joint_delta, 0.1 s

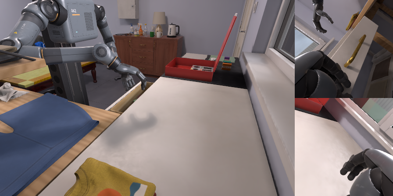R joints 13 60 -31 116 42 -44 21, 574 -225 878, 15 8 -99, 88 44 17, 61, tips 16 8 123, 27 85 124, 6 86 124, -16 86 121. L joints -14 45 -50 105 46 11 -42, 381 104 673, 53 -28 -80, -43 72 -54, 11, tips 16 -33 124, 25 -60 125, 6 -61 125, -14 -61 121. Torso joints 663. Base. Camera 901 -874 1199, -33 82 -47, 93 37 0

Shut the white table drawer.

R502499499498501500499501t500500500i500500500m500500500r500500500 L503499504498502498503501t500500500i500500500m500501499r500496501 B500500500
